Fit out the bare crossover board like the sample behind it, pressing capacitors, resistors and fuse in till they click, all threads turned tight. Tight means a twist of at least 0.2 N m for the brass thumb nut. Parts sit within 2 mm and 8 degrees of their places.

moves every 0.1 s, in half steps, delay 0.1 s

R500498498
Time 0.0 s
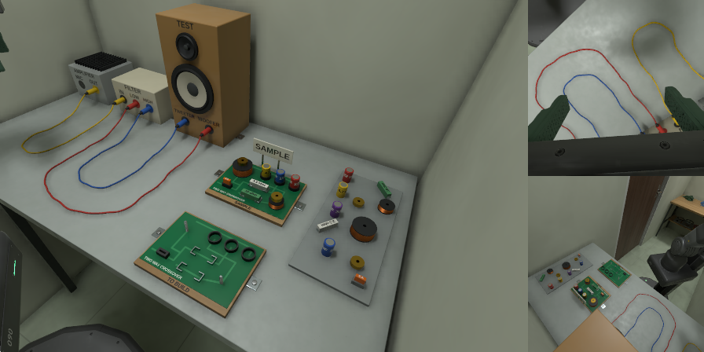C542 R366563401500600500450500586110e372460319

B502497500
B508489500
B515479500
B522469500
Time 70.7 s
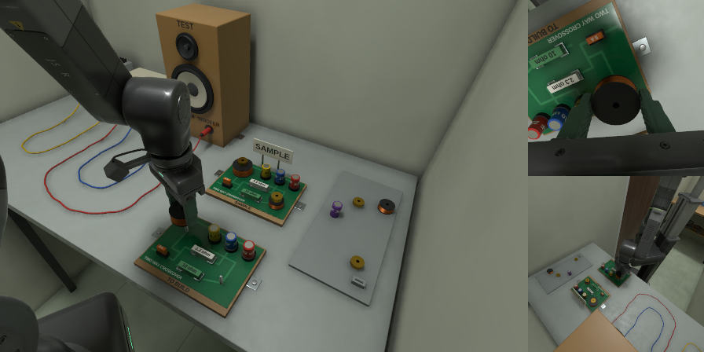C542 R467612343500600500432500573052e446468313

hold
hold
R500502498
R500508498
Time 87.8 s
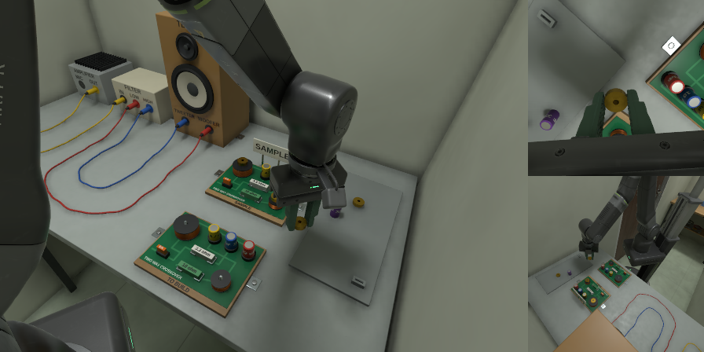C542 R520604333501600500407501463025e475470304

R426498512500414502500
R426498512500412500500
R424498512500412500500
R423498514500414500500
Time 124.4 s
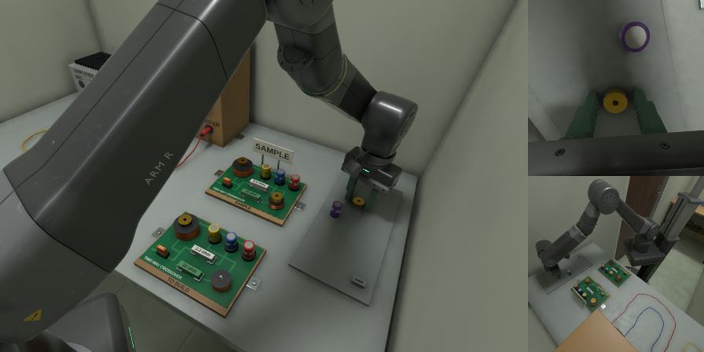C542 R562625368500600500427500568041e503506329

hold
R498498498500500500500
hold
hold
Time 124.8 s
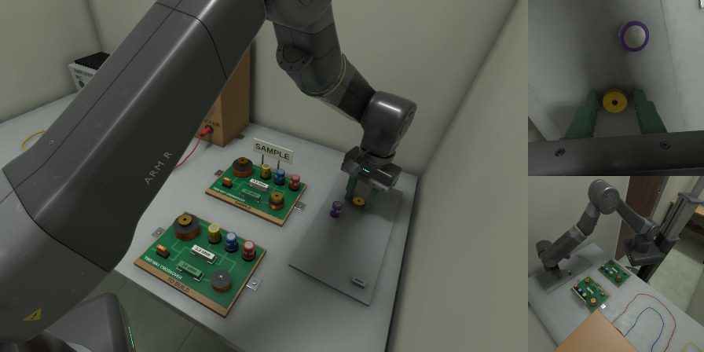C542 R562625368500600500427500568037e503506329

hold
hold
hold
R500484498
R498466498
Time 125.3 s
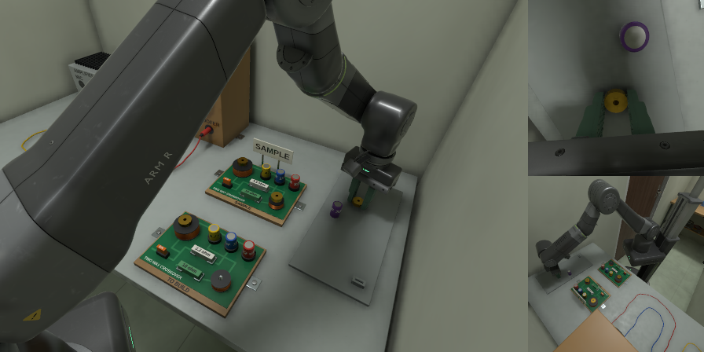C542 R562625368500600500427500568025e503506329

R497436497500496500500
R488416491500488500500
R463420473500460500500
R437440453500432500500
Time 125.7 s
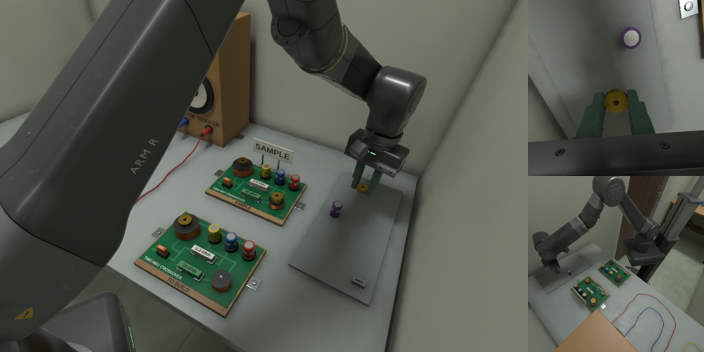C542 R561611367500600500422500563025e500499326

R421462441500414500500
R417478438498408500500
R415490440498408500500
R415496440500408502500
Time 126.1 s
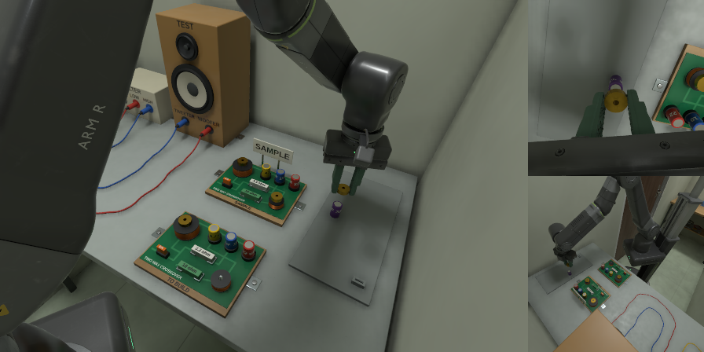C542 R544604355501600500400501504025e489484317

R417498438500406502500
R417498438500406500500
R415498440500406500500
R415498440498406500500
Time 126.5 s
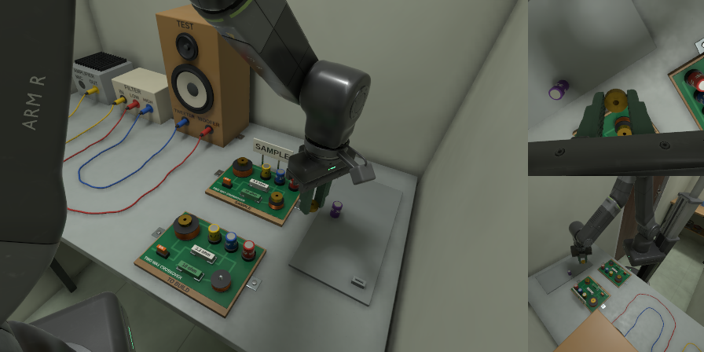C542 R526604342500600500420501439025e479474310

R417498440498406500500
R417500440500408500500
R417502438500408502500
R417504438500408502500
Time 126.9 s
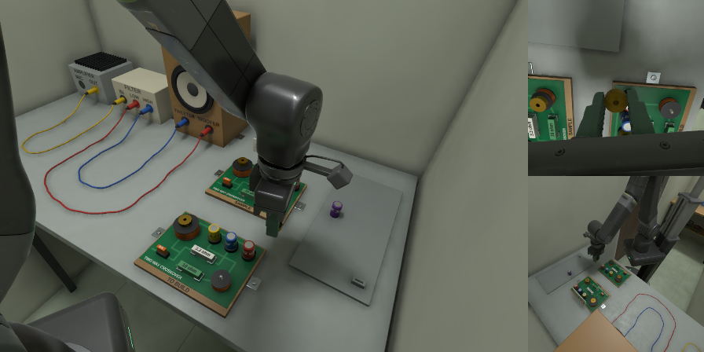C542 R508604329501600500477500403025e469468302

R420510443500412500500
R427518449500418500500
R440532456500432500500
R455544465500448502500
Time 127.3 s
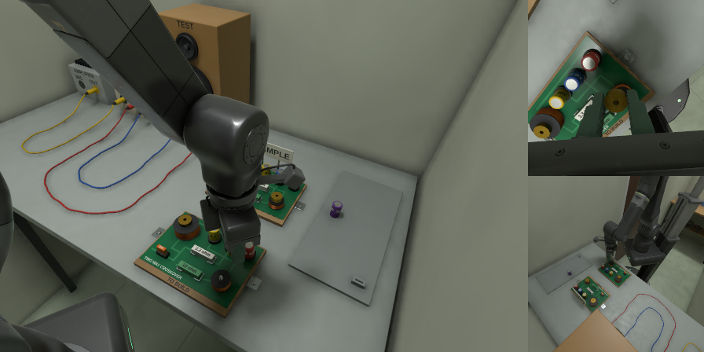C542 R492607318501600500539500408025e462464298

R475544482500472502500
R491536494500490500500
R498520498
hold
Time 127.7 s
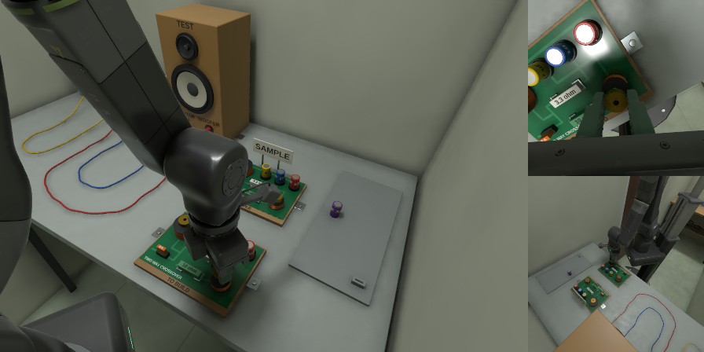C542 R488616314500600500556500417025e464468306

hold
hold
hold
R502500500
hold
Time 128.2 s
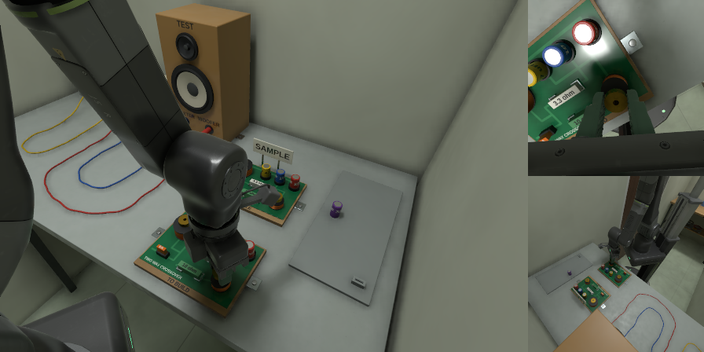C542 R488616314500600500556500417025e465468307

hold
hold
R498504500
R498510500
R500512500
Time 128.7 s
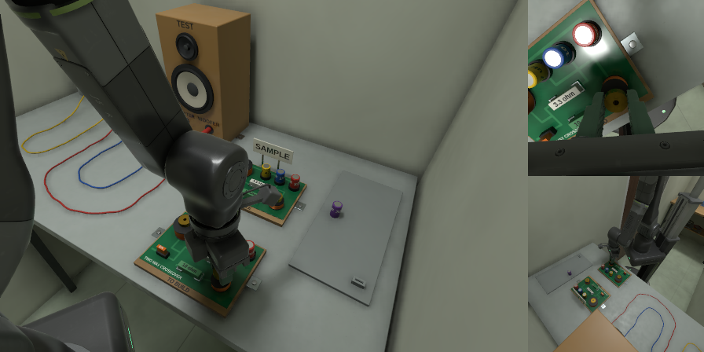C542 R488617315500600500555500417025e465469307

R500510498
R500508498
R498506498500508500500
R498504498500550500500
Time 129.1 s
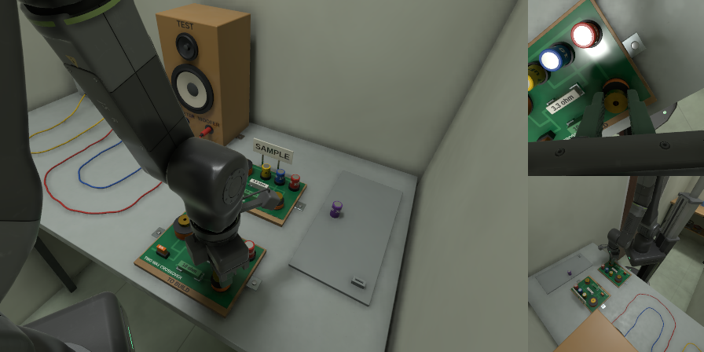C542 R488619315500600500555500417025e467470310

R499502496500594500500
R498502498500616500500
R498502498500620502500
R498502498500622502500
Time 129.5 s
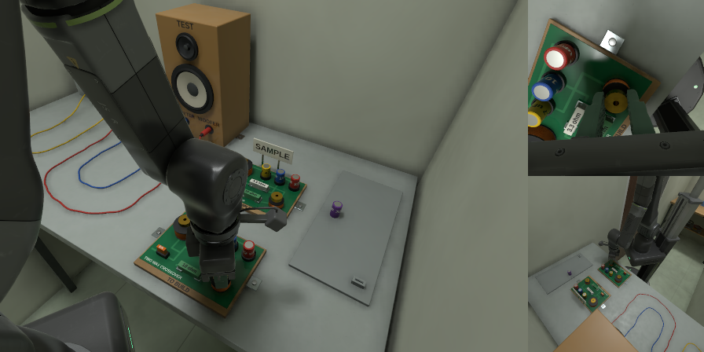C542 R488619315500600500491500400025e467471310

R498502498500622500500
R498502498500622500500
R498502500500622500500
R500502500500622500500
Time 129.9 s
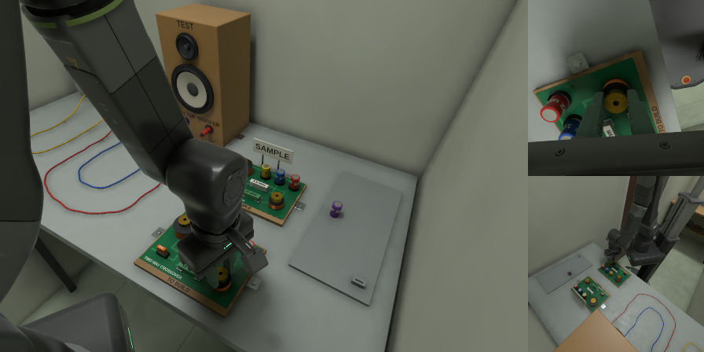C542 R488619315500600500424500435025e467471311

R500502500500620500500
R500502500500620500500
R500502500500622500500
R500502500500622500500
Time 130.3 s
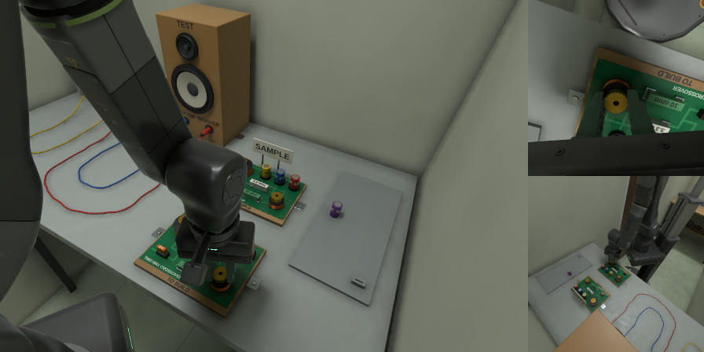C542 R488619314500600500402500518025e467471311

R502502500500620500500
R502502500500620500500
R502502500500622500500
R502502500500622498500
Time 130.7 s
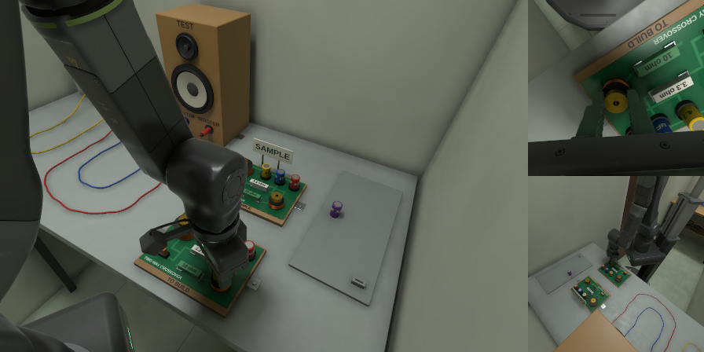C542 R487619315500600500452500588025e467471311

R502502498500622498500
R502502498500622500500
R502502498500622500500
R502502498500622498500
